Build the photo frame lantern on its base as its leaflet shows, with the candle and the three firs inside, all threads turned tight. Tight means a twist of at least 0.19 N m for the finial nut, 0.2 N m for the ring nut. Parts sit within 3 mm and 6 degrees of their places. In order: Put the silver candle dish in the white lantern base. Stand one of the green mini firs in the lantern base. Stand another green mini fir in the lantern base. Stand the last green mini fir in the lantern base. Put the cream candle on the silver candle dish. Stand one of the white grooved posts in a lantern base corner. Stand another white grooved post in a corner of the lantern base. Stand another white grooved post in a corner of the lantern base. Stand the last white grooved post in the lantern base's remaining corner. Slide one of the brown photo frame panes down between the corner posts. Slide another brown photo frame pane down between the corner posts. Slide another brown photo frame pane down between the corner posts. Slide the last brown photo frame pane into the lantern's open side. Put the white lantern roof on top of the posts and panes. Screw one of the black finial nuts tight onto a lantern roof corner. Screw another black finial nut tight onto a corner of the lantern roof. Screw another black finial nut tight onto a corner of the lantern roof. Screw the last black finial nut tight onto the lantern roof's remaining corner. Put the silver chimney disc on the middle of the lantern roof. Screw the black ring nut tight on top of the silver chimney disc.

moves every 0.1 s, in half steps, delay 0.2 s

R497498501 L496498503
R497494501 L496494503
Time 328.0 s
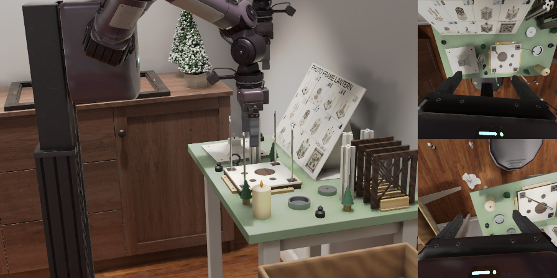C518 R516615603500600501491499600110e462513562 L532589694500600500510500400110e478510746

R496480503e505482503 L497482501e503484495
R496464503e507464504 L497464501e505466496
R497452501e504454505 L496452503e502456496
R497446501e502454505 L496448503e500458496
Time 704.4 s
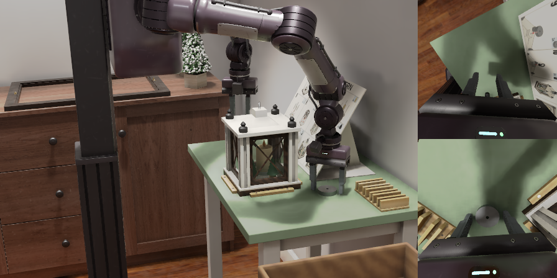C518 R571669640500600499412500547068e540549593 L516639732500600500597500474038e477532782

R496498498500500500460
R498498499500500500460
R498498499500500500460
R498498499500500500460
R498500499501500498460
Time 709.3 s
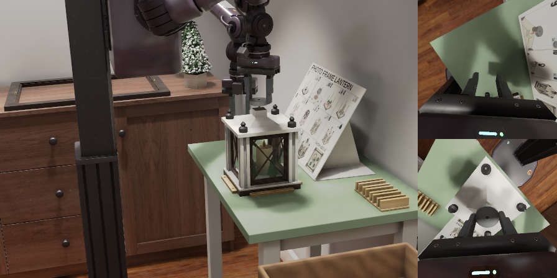C518 R527609665500600500412500547049e537509598 L516639732500600500597500474038e478532782

R499508497
R499514497
R496516498
R496514498
R499508497
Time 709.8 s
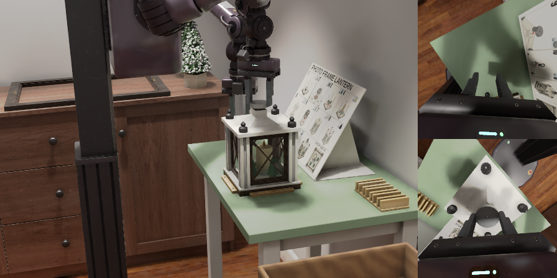C518 R527612665500600500412500547049e538510599 L516639732500600500597500474038e478532782

hold
hold
R499500497500502500517
hold
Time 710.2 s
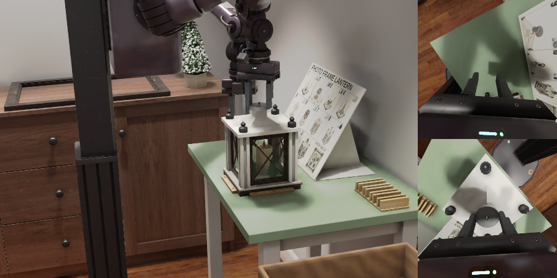C518 R527613665500600500412500547049e538511599 L516639732500600500597500474038e478532782

R497500496500500500500
hold
hold
hold
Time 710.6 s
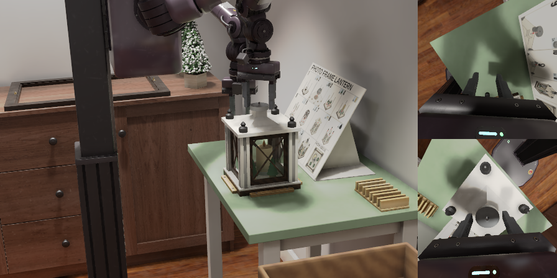C518 R527613665500600500412500548066e538511599 L516639732500600500597500474038e478532782

R498490499 L498498495500490500500
R498478499 L497498489500470500500
R501464494 L495498484501450498500
R507454488500498500500e486470479 L492500480503434499500
R518460471500496500500 L492502477506426501492
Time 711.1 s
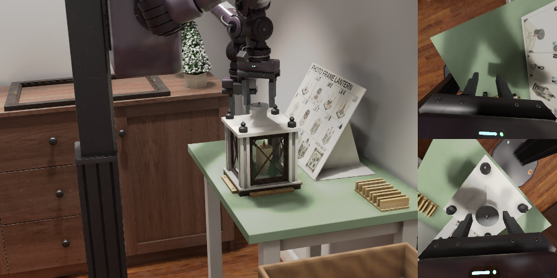C518 R527610665500600500412500548066e537509598 L516639731500600500600500490038e478533782

R531478449500494500500 L492502477510424503500
R545500431500492500500 L492502477511424506500e544510473
R552518423500490500500 L492504477512422507500e545508470
R552530423500490500500 L492504477513422509500
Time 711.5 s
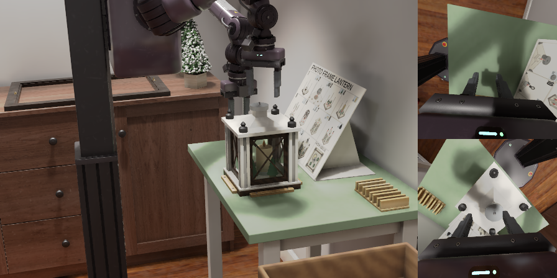C518 R532603657500600500410500544066e533506586 L514640727497600505589500545032e485535778

R550536427500490500500 L489502478511424513500
R549540429498492499500 L487502477509424514500e536502469
R549542429499492497500 L485504476508424515500e530498473
R548546430501490498500 L486504475505424516500e519494481
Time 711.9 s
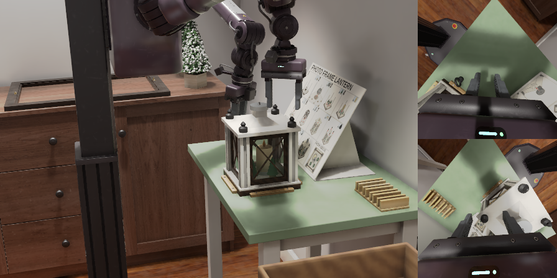C518 R544611640499600500407499537066e531511573 L513641722484598509549500587030e493537771

R547550432500490500500e491544461 L487504473502424517500e509502491
R546552434498492499500e493558462 L491502475501424516500e492516503
R543554435498492499500e493552469 L490504472496424516500e480526517
R541556440500492500500e494548477 L490504472494424515500
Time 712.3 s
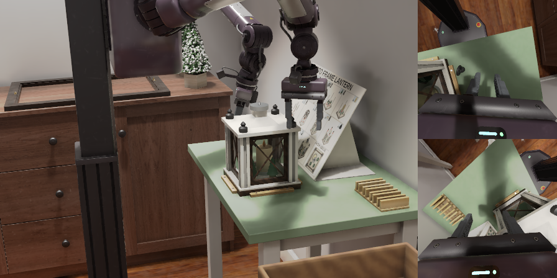C518 R556622625499600500405499531066e528520564 L510642716469595498493500600030e495538770

R537558447500494500500e499542488 L493504471493424512500
R525550461499496497500 L494504472493424510500
R512538481 L497504471491424509500
R502522496 L497506471490424506500
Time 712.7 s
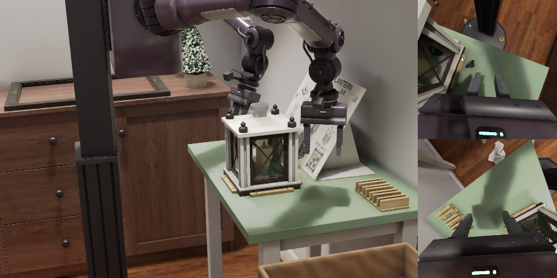C518 R565635612499600500403499526066e527529560 L509643709467591475438500579030e486544776

R497508501e504512505 L499506472491422504500
R497500501500500500500e502508501 L500506475492422503500
R498498499 L501506476496422500500
L503506477498422499500
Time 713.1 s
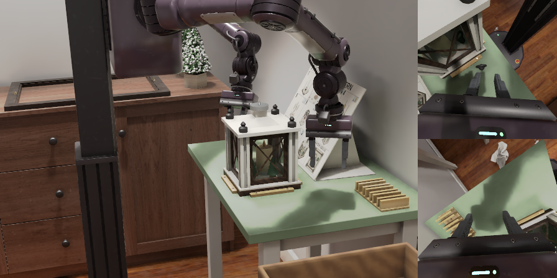C518 R566639611500600500403500525066e527531560 L509644703485587454405500530030e471550784

L503508477498422499500
L504510480498424499500
L503510481498424499500
L502510483500424500500
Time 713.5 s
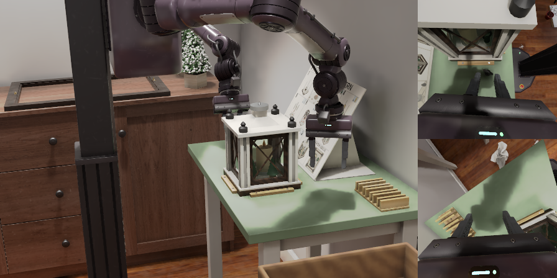C518 R566639611500600500403500525066e527531560 L510646698514587452404500471030e460554786

L499514484500426500500
L498516487501442498500e509532487
L497518496501468498500
L498516499
